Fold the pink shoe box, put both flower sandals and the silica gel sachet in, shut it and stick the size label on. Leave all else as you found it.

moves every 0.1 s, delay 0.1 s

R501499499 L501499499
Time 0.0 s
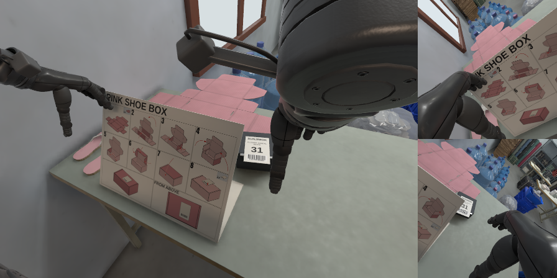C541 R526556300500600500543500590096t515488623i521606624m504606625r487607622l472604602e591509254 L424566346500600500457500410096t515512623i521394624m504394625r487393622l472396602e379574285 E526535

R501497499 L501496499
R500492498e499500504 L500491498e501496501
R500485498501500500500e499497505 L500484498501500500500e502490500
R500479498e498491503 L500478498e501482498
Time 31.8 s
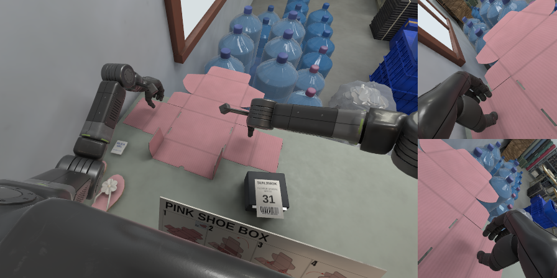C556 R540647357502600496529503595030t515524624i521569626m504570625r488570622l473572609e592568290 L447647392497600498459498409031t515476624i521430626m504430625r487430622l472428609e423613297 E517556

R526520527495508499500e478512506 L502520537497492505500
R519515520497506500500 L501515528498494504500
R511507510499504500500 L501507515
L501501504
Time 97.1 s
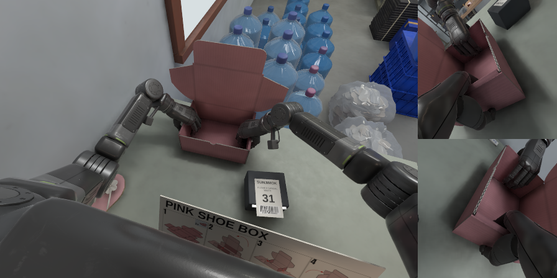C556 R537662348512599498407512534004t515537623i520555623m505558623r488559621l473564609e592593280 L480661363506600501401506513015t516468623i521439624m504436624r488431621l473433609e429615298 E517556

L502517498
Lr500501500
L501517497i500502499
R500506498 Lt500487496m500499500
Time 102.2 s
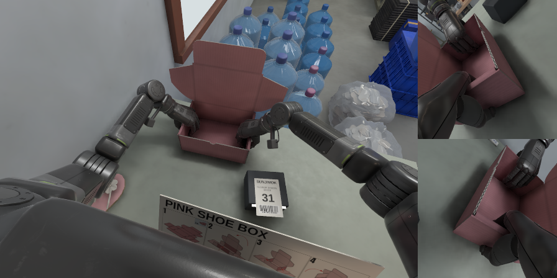C556 R537662348512599497407512533006t514536624i520557624m504559624r488560622l473564609e592593280 L479662365500600505401499514005t516464623i521445624m504443624r488440621l471441609e429615298 E517556

R500499499t501499500i500502500m500502500r500502500l500503500 L500509497496498510500
R500495499t501498500i500502500m500502500r500503500l500504500 L500507497497499509500
R500486499500501500500t501488500i500510500m500510500r500509500l500509500 L500507497
R500475500501502503500t500481500i500518500m500515500r500511500l500511500 Lm500502499
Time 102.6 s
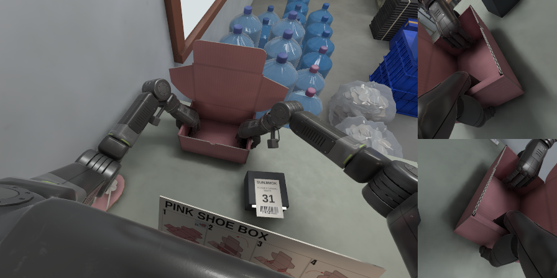C556 R537661347513599496407514534011t515535624i520560624m503562624r488563622l473567609e592592279 L479662364489599505402489513005t516463623i521444624m504442624r488440621l472441610e430615298 E517556

R502464500502504507500t500485500i501515501m500512501r500510500
R503458500504506510500t500493500i501506501m500505501l500503500 L500507497497499503500
R503457500505507510500t500500501e524490488
R502461499504507510500e521491488
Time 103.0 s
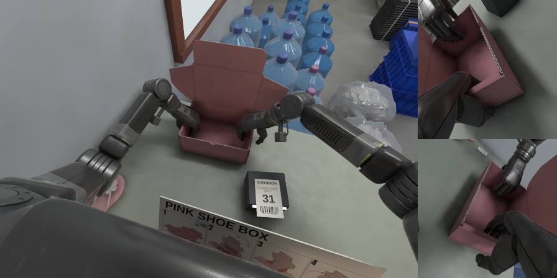C556 R538648347504600499408504539042t515518624i521576625m503575625r488574622l473577609e600589276 L479662363489599504402489513006t516463623i521444624m504441624r488440621l472440610e430614299 E517556

R501466499504508509500e518493488
R500470497504510507500
R498471495504514505500
R496473494504516504500
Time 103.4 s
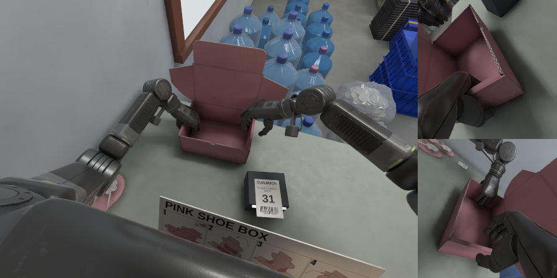C556 R538633347492600506414490550040t515519625i521574625m503575625r488575622l473577609e608586271 L479662364489599504402489513006t515463623i521444624m504441624r488439621l472440610e430614299 E517556

R495476494504516504500
R495479493504515503500
R495480493503515503500
R495480494503515503500
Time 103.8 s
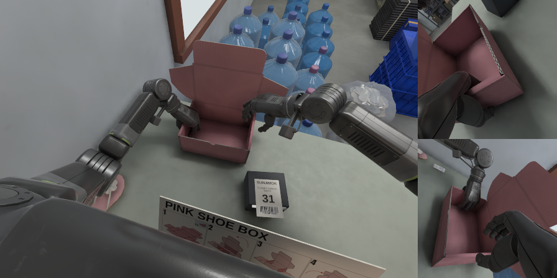C556 R535621344489598515430482569040t515519625i521574625m503575625r488575622l473577609e613585266 L478662364489599504402489513006t515463623i521444624m504441624r488439621l472440610e430614299 E517556

R495480494503516503500
R495480494503516502500
R494479494504516503500
R494477494504517503500
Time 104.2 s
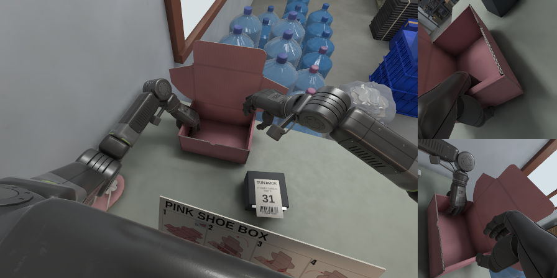C556 R533614342489597521446476581040t515519625i521574625m503575625r488575622l473577609e613587265 L478662364489599504402489513006t515463623i521444624m504441624r488439621l472440610e430614299 E517556

R494475496504517504500 Lt502485495i499506498m500503499
R494475499503517504500
R494476502503516505500
R494477505503514505500
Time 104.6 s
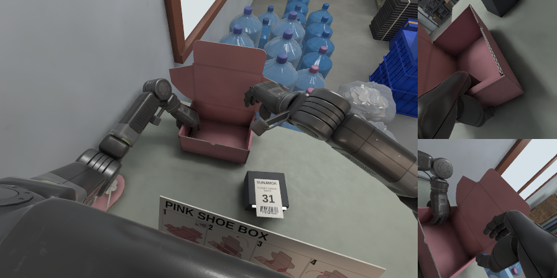C556 R531604341490595529469469590040t515519625i521574625m503574625r488575622l473577609e609591267 L479662364489599504402489513006t515463623i520444624m504441624r488439621l472440610e430614299 E517556

R494478510503511505500e487497515
R495478514502510506500
R495478520502509507500
R495477524502508508500
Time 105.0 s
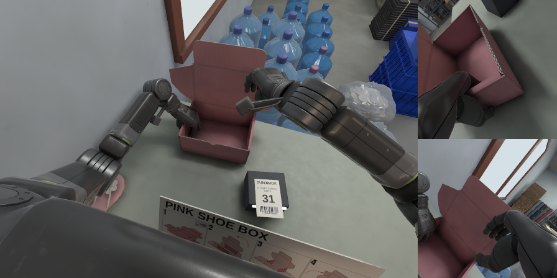C556 R528594345488593535488464592040t515519625i521574625m503574625r488575622l473577609e603590273 L479662364489599504402489513006t515463623i520444624m504441624r488439621l472440610e430614299 E517556

R494474529502508509500
R493472532502509510500
R493471533503509511500
R494472533503509511500
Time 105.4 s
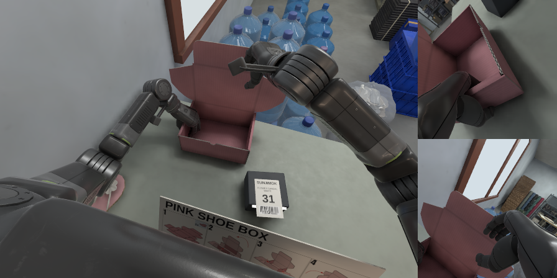C556 R525583357481590539505461592040t515519625i521574625m503574625r488575622l473577609e595588281 L479662364489599504402489513006t515463623i520444624m504441624r488439621l472440610e430614299 E517556

R495476528503507509500
R496481521502506507500
R498489512
R500496504501501502500
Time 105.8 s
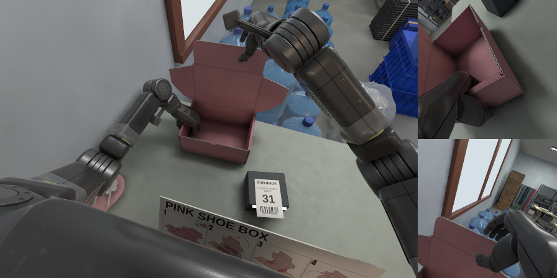C556 R522573369473586544520460589040t515519625i521574625m503574625r488575622l473577609e586584287 L479662363489599504402489513006t515463623i520444624m504441624r488439621l472440610e430614299 E517556

hold
hold
hold
hold
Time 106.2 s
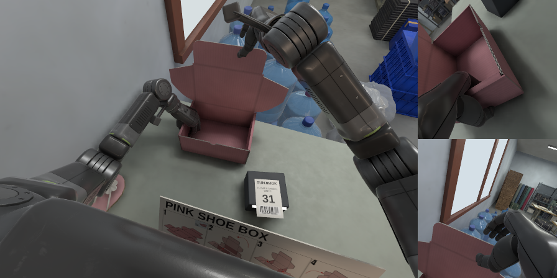C556 R522572370472585545521459589040t515519625i521574625m503574625r488575622l473577609e586584288 L479662363489599504402489513006t515463623i520444624m504441624r488439621l472440610e430614299 E517556

R502500500
R503500500e504497500
hold
hold
hold
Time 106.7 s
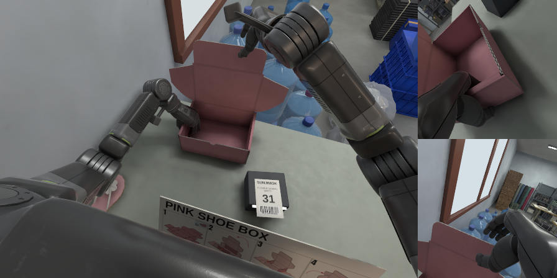C556 R523572370472585545521460589040t515519625i521574625m503574625r488575622l473577609e587583288 L479662363489599504402489513006t515463623i520444624m504441624r488439621l472440610e430614299 E517556

Re505493501
Re515479502
R501499500e522468502
Re521463502
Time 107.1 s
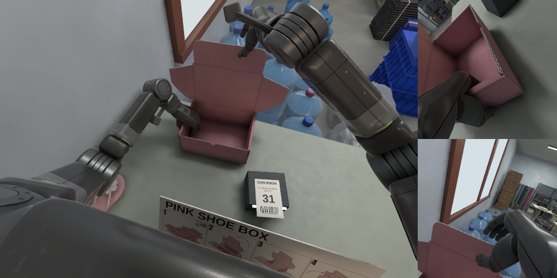C556 R523572370472585545521459589040t515519625i521574625m503574625r488575622l473577609e590580288 L479662363489599504402489513006t515463623i520444624m504441624r488439621l472440610e430614299 E517556

Re519462501
Re516462500
Re512460500 Lt503485495i500507497l499502499
Re510459499
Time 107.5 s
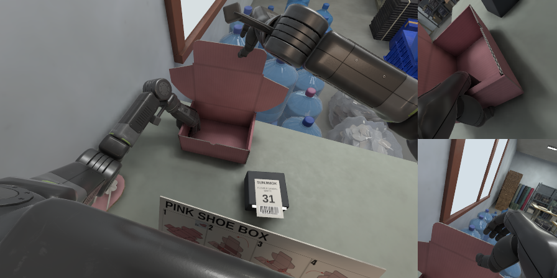C556 R523572370472585545521459589040t515519625i521574625m503574625r488575622l473577609e597564289 L479662363489599504402489513006t515463623i520444624m504441624r488439621l472440610e430614299 E517556

Re506462499
Re504471498
hold
Lt501485494i500505498l502502500
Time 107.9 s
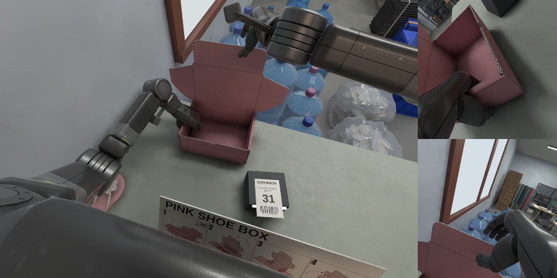C556 R523573370472585546521459589040t515519625i521574625m503574625r488575622l473577609e601549288 L479663364489599504402489514006t516463623i521444624m504441624r488439621l471440609e431614299 E517556

hold
hold
R498501508
R495504517501500500500
